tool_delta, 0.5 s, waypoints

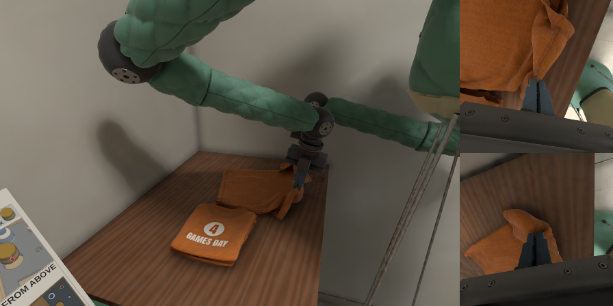R 257 421 976, -19 98 7, 91 20 -36, 3. L 196 421 749, -18 98 8, 89 20 -40, 2. Base. Camera 501, -1 38 93, 100 4 0

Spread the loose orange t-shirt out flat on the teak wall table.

R503502491503500499498 L490495492502499497499 B500500500
